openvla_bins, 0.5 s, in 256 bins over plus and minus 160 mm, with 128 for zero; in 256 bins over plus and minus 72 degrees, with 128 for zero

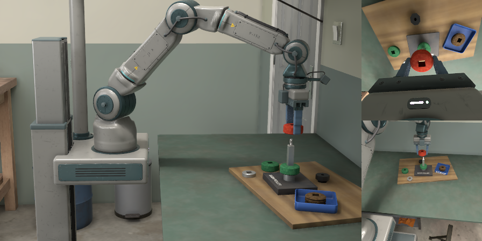R 333 22 1562, 0 98 22, 13 22 -97, 56. Base. Camera 549, 0 -98 -22

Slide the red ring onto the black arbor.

125 132 124 128 128 128 120 128 128 128
